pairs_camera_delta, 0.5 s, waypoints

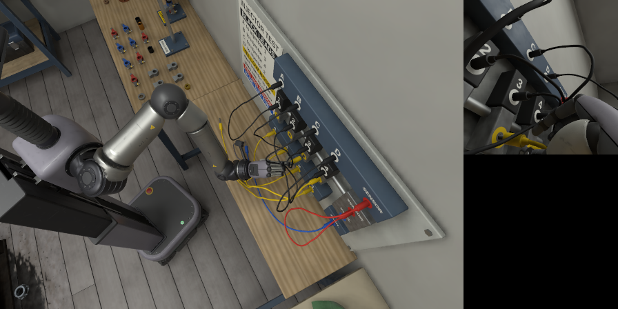R 166 28 795, 99 -7 15, 16 3 -99, 9, tips 13 24 104, 13 55 105, 5 36 63, -8 33 55. Base. Camera 1819, -8 -38 -92

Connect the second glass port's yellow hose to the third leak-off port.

position x=+13 y=-7 z=+1 grip=-9 thumb thumb_x=+1 thumb_y=+11 thumb_z=-1 index index_x=+2 index_y=-12 index_z=-2 middle middle_x=+0 middle_y=+0 middle_z=-1 ring ring_x=+0 ring_y=+1 ring_z=-1 | base forward=+0 left=+0 turn_left=+0.0
